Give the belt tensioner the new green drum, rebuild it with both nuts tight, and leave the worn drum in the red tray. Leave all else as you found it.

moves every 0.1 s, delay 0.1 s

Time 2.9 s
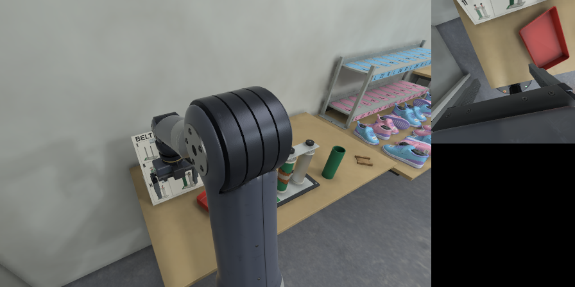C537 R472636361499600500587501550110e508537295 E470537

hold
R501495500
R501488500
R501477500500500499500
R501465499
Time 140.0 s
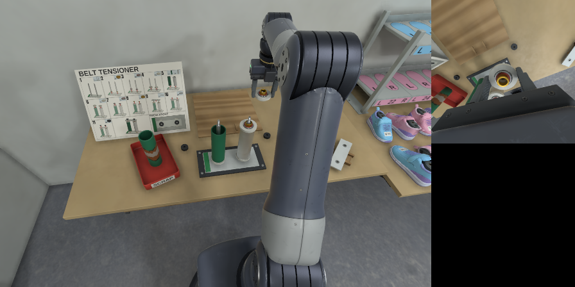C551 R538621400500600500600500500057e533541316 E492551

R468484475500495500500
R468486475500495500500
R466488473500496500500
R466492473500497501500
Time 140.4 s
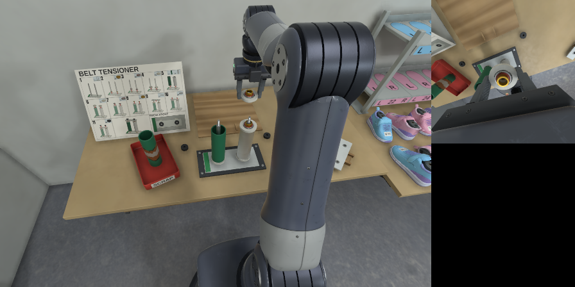C551 R523614390501600500600499507057e528535305 E492551

R466495473500497501500
R467499475500496500500
R470504477500497500500
R476509481499498500500
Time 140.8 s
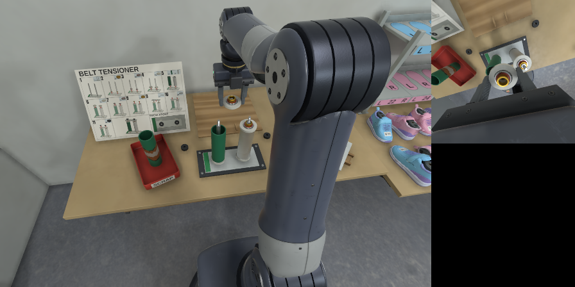C551 R508613379500600501599499512057e524532297 E492551

R484514487499498501500
R491516492
R497515496
R499514499
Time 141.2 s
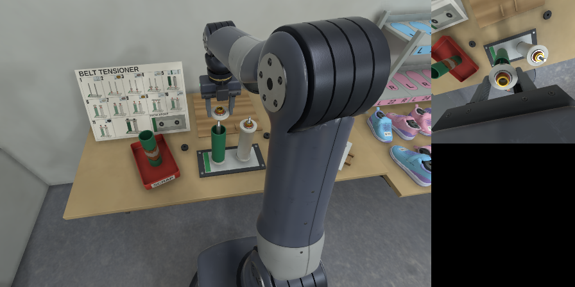C551 R501619374500600499599500514057e523532297 E492551

R500513500
R501513499
R501509499
R501505500501499500500
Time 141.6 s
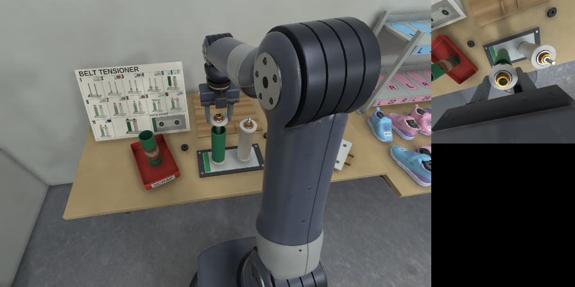C551 R501626374500600499599500514057e522533298 E492551

R501502500
R501500499500500500500
hold
hold
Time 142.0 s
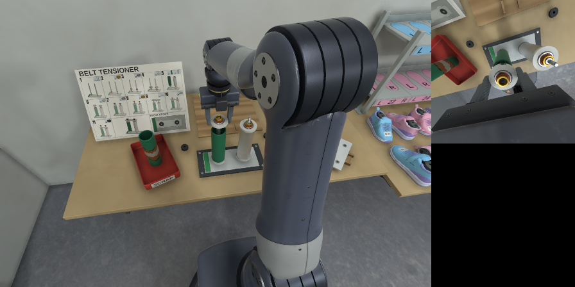C551 R501627374500600500599500515057e522533299 E492551

hold
hold
hold
hold
R501500500
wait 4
R501501499
R501503499
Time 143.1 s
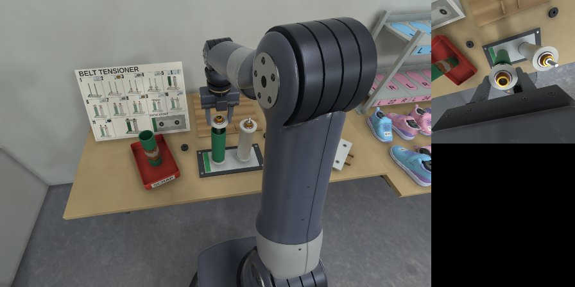C551 R501627374500600500599500515057e522533299 E492551

R501504499
R501504499
R501505499
R501508499
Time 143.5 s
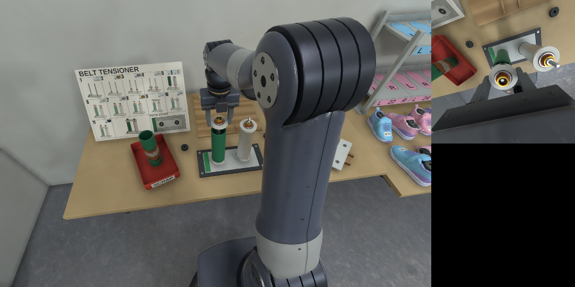C551 R501628374500600500599500515057e522533299 E492551

R501499500500500500500
hold
hold
R500500499
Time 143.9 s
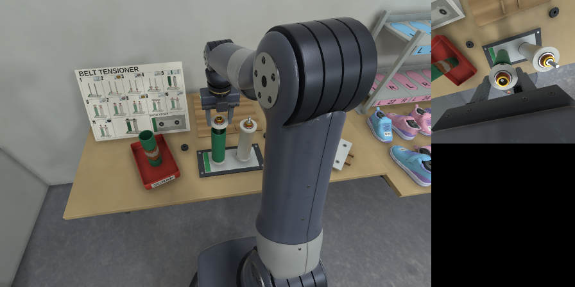C551 R502628374500600500599500515057e522533299 E492551

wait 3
R500499499
hold
R500500499
R500502499
R500504499
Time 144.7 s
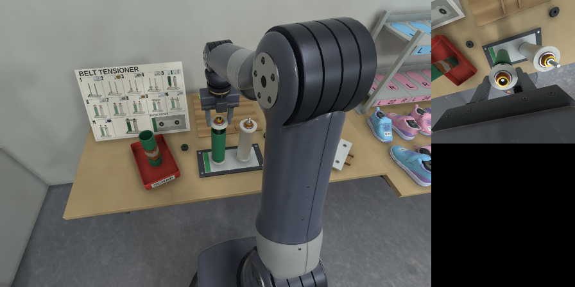C551 R501628374499600500599500515057e522533299 E492551

R500505499
R501505499
R501504500
R501504500
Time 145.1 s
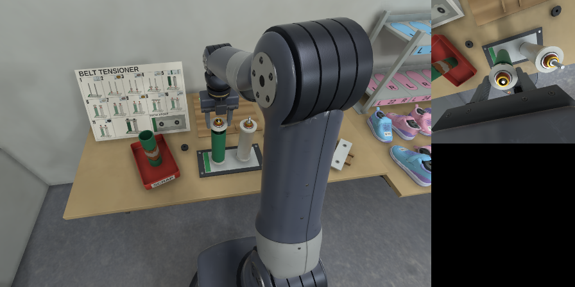C551 R501630373500600500599500515057e522533300 E492551

R501504499
R501505499
R500504500
R500504500
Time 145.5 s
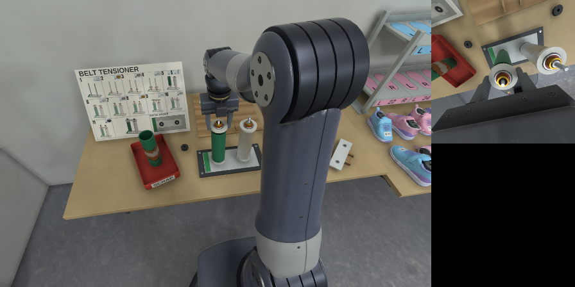C551 R501633373500600500599500515057e522534301 E492551

R501504500
R501505499
R500505499
R500504499
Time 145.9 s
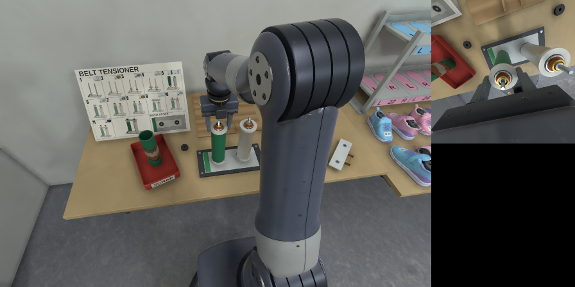C551 R501635374499600500599500515057e521534302 E492551

R500504500
R500503500
R500503499500500500500
hold
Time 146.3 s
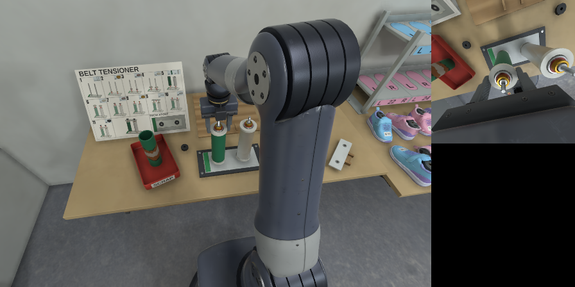C551 R503634373500600500599500515057e523532301 E492551

hold
R501499500500500500500
hold
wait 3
R500500499500500500516
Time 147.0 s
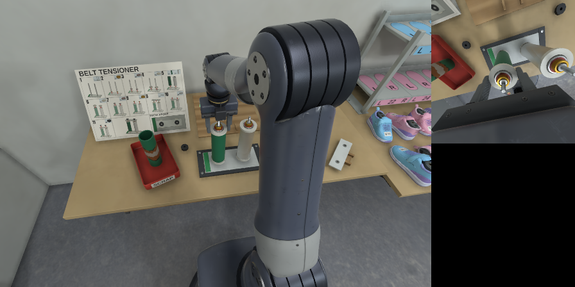C551 R501636374500600500599500515057e521534302 E492551

hold
hold
hold
hold
